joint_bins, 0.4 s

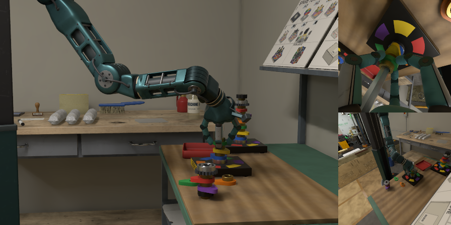R joints 51 31 67 48 -71 139, 507 -312 983, 23 29 -93, -97 18 -19, 33, tips 0 -31 152, 10 6 145, -27 16 152. Torso joints 823. Base. Camera -276 -1417 1250, 48 87 -13, 88 -48 0

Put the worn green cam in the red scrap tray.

128 131 160 121 104 154 31 128 128 128 128 128 128 128 128 128 128 128 128 128
